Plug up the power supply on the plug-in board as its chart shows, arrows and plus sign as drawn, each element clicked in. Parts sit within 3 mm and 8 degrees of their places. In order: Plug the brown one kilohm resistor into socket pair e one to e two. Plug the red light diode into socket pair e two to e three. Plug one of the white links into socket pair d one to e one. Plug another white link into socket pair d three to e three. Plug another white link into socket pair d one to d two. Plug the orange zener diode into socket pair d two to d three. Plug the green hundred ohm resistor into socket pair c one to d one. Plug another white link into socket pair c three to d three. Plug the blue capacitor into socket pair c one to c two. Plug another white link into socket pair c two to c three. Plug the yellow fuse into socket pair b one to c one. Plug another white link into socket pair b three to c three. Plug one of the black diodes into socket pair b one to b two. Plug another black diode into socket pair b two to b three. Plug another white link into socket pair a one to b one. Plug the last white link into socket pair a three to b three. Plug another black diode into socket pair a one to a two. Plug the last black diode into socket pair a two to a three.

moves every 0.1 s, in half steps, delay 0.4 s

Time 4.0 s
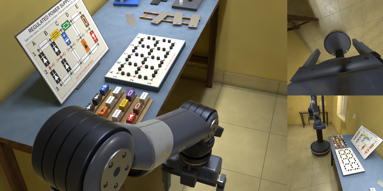C539 R514687384500600501592500460110e473585324

hold
B501499501
B502496504
B505492508
R502500499 B508489512
B511485516
B513481519
B516478523
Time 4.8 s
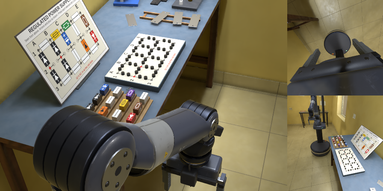C539 R514687384500600501592500461110e474585324

B518474527
B521471531
B523468535
B525465537
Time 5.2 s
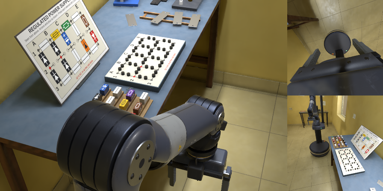C539 R518687388500600501594500465110e480585326

B528462540
B530459544
B532457547
B534454549
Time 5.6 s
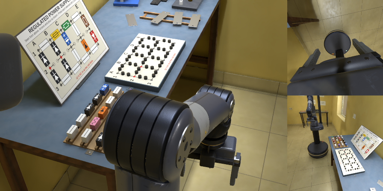C539 R525687398500600500597500475110e492585331

B537451552
B538449554
B540448557
B541446558
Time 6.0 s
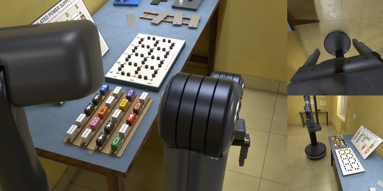C539 R532687409500600500599500486110e509585340

B542444560
B543443561
B545442563
B544442563
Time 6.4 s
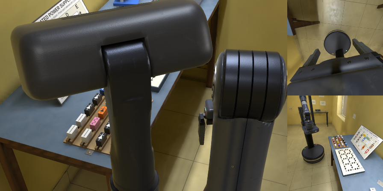C539 R540687426500600500600500503110e528585355

B545441564
B546440566
B547439566
B546440566
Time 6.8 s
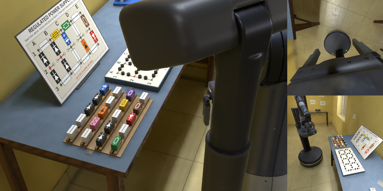C539 R545687447500600500598500521110e546585375

B546440565
B545441564
B545441564
B544442563
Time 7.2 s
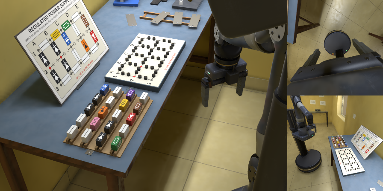C539 R546687473500600500591500542110e561585399

B544443562
B543444561
B542445559
B540447557
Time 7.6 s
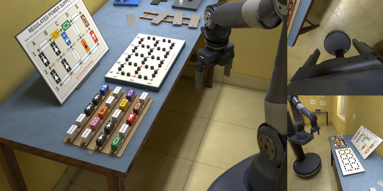C539 R542687493499600500582500557110e571585426

B538449555
B537451553
B535453550
B533456548
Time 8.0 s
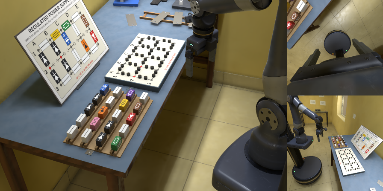C539 R534687515499600500569500572110e576585452

B531459545
B528461542
B526463539
B524466535
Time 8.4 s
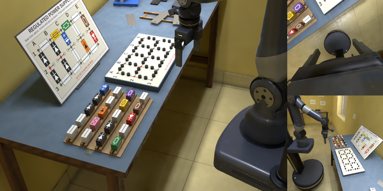C539 R524687531499600500557500582110e575585476

B522470532
B520473528
B517476525
B514480521
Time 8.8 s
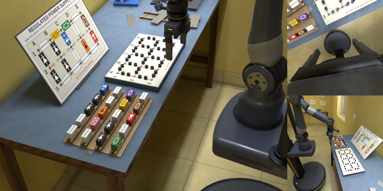C539 R515687542499600500546500589110e573585494

B511484518
B509487514
B506491509
B504495505
